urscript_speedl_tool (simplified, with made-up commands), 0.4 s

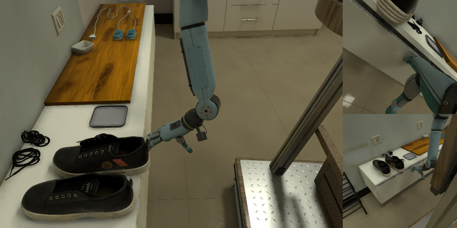R -22 721 644, -10 99 0, -99 -10 -3, 96, tips 15 -31 112, 21 125 112, 4 126 113, -13 125 109, -29 121 89. Camera 1055, -1 64 77, 100 2 0

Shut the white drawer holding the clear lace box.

speedl(in_tool([0.000, -0.084, -0.024, 0.00, 0.00, 0.00]), a=5)
rq_move(0)
set_thumb([0.000, 0.000, 0.000])
set_index([0.000, 0.000, 0.000])
set_middle([0.000, -0.004, 0.001])
set_ring([0.000, 0.000, 0.000])
set_little([0.000, 0.000, 0.000])
